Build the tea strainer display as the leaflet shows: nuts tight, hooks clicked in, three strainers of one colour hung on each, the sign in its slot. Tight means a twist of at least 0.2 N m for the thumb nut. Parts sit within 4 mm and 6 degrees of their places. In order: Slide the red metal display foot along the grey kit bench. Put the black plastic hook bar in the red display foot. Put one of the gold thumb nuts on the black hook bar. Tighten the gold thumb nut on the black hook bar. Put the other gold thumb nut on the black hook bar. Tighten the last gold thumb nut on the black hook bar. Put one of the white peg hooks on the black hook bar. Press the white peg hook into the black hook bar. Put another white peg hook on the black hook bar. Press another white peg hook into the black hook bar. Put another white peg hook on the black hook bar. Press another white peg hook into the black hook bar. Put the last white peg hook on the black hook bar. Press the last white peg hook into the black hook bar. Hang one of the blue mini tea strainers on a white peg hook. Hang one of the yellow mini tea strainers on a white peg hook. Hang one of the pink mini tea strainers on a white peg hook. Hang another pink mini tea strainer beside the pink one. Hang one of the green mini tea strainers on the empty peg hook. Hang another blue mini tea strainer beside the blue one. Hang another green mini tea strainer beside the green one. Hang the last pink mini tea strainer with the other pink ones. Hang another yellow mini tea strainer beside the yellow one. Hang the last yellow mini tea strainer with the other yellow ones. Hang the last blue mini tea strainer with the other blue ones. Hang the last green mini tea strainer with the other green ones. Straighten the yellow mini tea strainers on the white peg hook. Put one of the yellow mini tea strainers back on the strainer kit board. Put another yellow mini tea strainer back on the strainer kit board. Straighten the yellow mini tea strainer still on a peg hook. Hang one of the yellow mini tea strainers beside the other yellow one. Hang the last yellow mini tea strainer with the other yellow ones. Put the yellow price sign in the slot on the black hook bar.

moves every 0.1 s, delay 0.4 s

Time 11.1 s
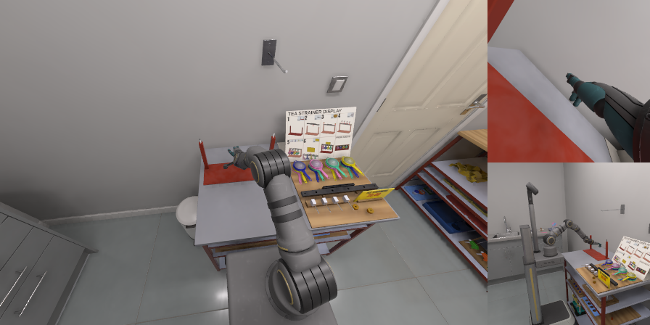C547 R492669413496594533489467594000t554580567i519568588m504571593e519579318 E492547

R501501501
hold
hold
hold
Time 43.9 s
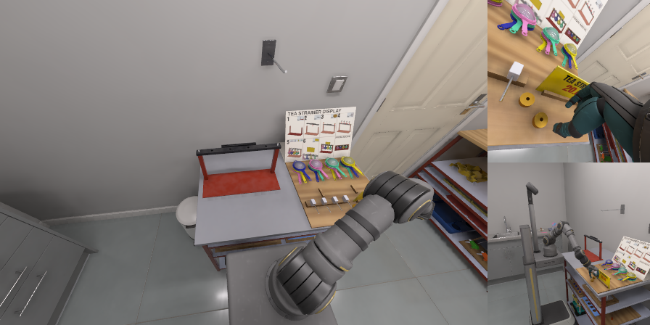C547 R650668337499600500541501591022t512515605i513563606m505536562e581576294 E492547

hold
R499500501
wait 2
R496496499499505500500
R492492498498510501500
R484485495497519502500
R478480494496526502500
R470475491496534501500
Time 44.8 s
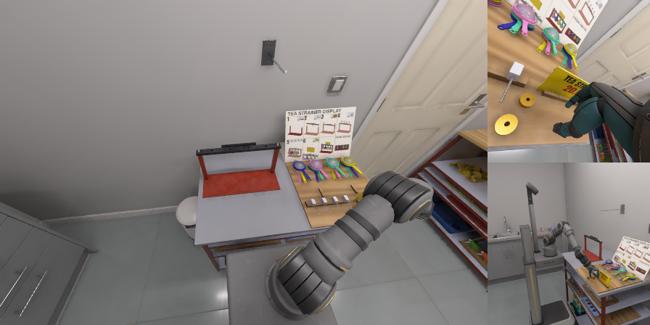C547 R650668337499600500541501591022t512515605i513563606m505536562e581576295 E492547

R465473490497538499500
R462477489501540497500
R463486489503537496500
R473504491504527496500
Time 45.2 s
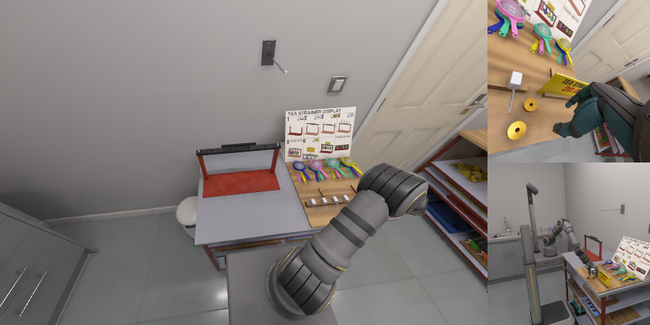C547 R645664336497600497558504581022t512515605i513563606m505536562e575570295 E492547

R484522494502515498500
R494531497
R499530499499502500500
R500520500
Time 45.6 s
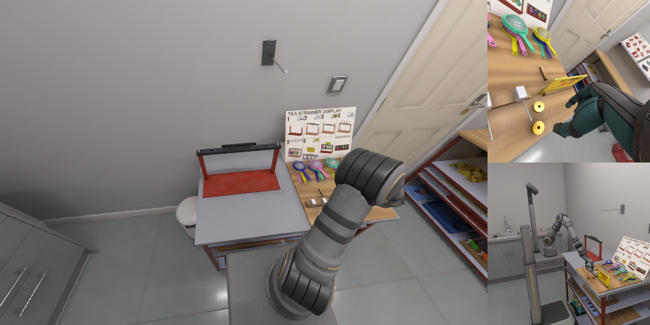C547 R634657332499600499586502551022t512515605i513563606m505536562e559560296 E492547

hold
hold
R499501501
hold
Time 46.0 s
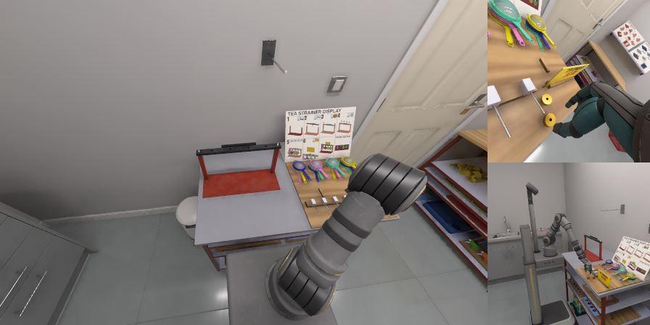C547 R631664331500600499591500542022t512515605i513563606m505536562e563558291 E492547

hold
hold
R500507501
R500514501
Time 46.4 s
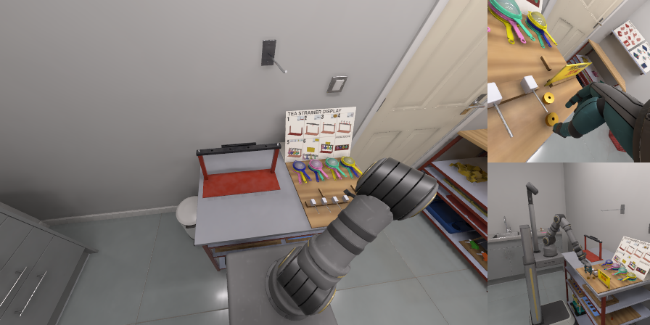C547 R631666331500600499591500542022t512515605i513563606m505536562e566559290 E492547

R500521501
R500523501501500500500
R500522501
R500519500
R500512501
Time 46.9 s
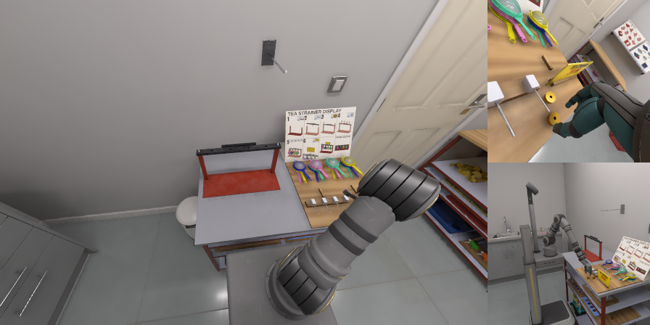C547 R631669331500600499590500543022t512515605i513563606m505536562e569561289 E492547

hold
hold
Rt500504500i500496500
Rt500507500i500494500
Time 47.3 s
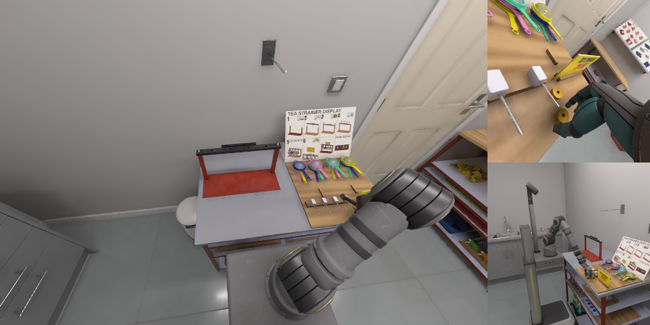C547 R631675331500600500591500542022t512515605i513563606m505536562e575564287 E492547

Ri500494500
Rt500506500i500493500
Rt500505500i500494500
Rt500502499i500497499
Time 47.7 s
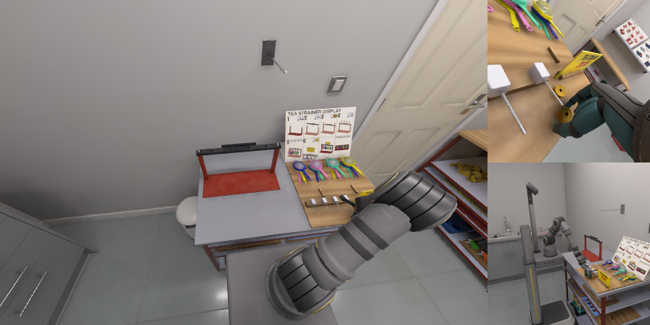C547 R631678332500600500590500543022t512515605i513563606m505536562e577567287 E492547

Rt501506498i501493498m500500499
Rt501510497i502490497m500500497
Rt501511497i502489497
Rt501511497m500500497
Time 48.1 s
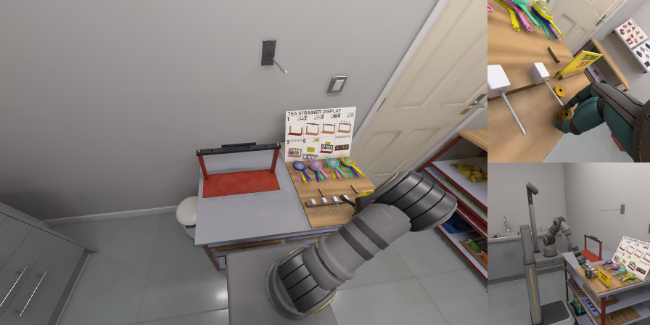C547 R631678332500600500590500543012t513522605i513557606m505536562e577567287 E492547

Ri501489497m500500497
hold
Rm500500497
hold
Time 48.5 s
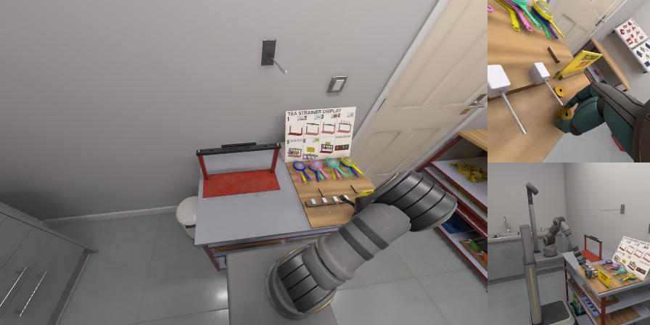C547 R631678332500600500590500543011t513523604i513556605m505537560e577567287 E492547

hold
R500491500m500500498
R500481500
R500466499499500500500
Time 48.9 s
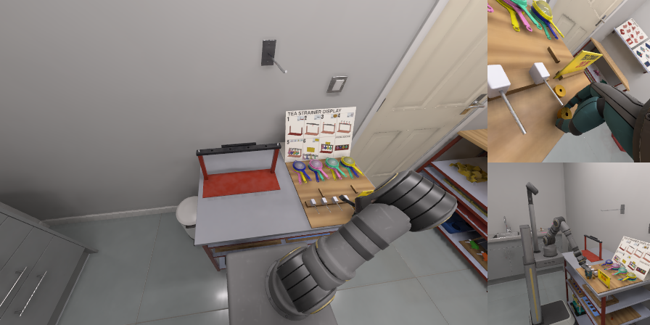C547 R631678332500600500590500543011t513523604i513556605m505537557e577567287 E492547

R499457499m500501498
R499455501
R500457503501500500500
R500462503
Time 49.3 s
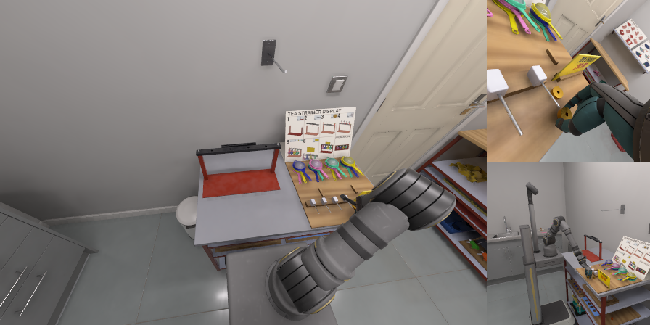C547 R631675331500600500590500543011t513523604i513556605m505537555e575565287 E492547

R501464502
R500459500
R500450500
R500442500
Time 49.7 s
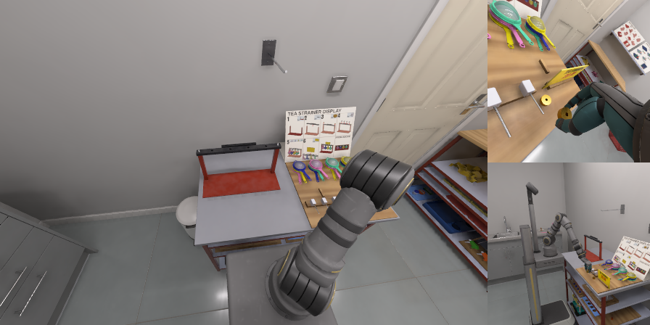C547 R631662331499600500590501543011t513523604i513556605m505538553e560560294 E492547

R500438500e467493496
R500438499e472494495
R500441499
R500451500
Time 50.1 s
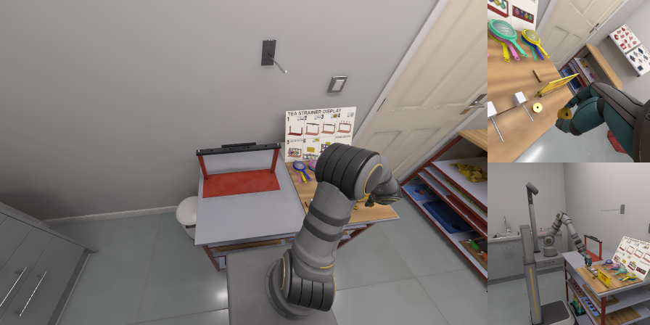C547 R631649332500600501590500543011t513523604i513556605m505538553e549558298 E492547

R501462500
R501477500
hold
hold
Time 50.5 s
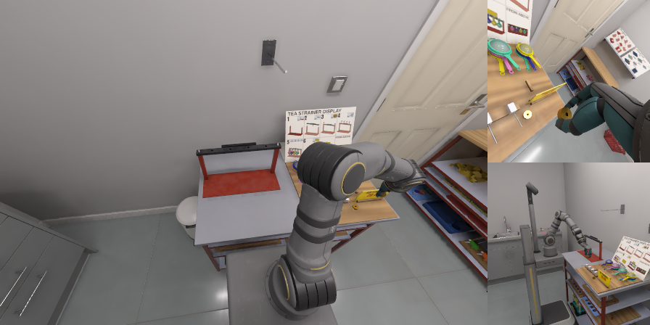C547 R631629332500600500590500543011t513523604i513556605m505538553e539555296 E492547

hold
hold
hold
hold
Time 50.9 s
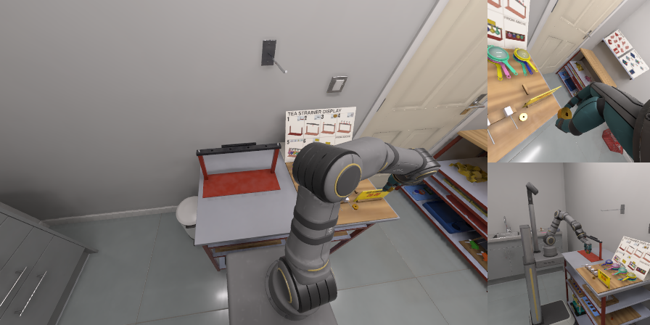C547 R631622331500600500590500543011t513523604i513556605m505538553e537555295 E492547

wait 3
R499499505500499499500
R490496525499492499500
R470492564497478498500e492506510
R437488609494461497500e485511517
R395487645493445496500e478515523
R354489657492435497500e472518524
R326494643493432498500e470519522
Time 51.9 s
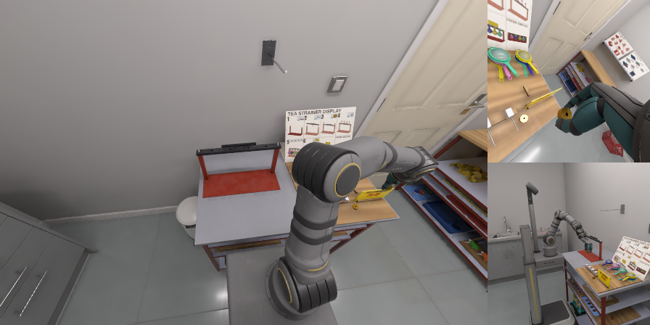C547 R630620334500600500589500545011t513523604i513556605m505538553e536553295 E492547

R324498611495437500500e472518518
R352501572497450501500e477515512
R402501539499468501500e485509506
R450500516
